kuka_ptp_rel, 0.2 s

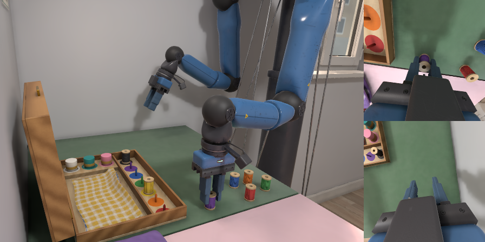R joints -2 -17 135 -1 -90 2, 409 -209 147, 46 0 -89, 0 -100 0, 38. L joints 13 3 98 0 -102 -103, 445 297 33, 0 0 -100, -100 0 0, 26. Torso joints 706. Base. Camera 814 795 410, -46 -84 -29, -88 47 5

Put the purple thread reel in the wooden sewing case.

L: PTP_REL {A1 -0.16, A2 0.16, A3 2.61, A4 -0.01, A5 -2.76, A6 0.16}
L: GRIP(20.6)
